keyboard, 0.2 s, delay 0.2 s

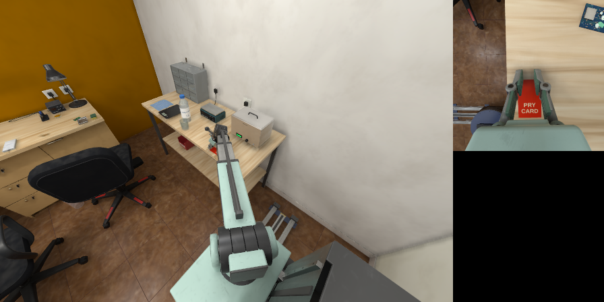R -115 787 814, -34 89 29, 65 0 76, 21. Camera 806, 0 72 70, 100 0 0

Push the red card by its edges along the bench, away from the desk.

> d28 r1 s25
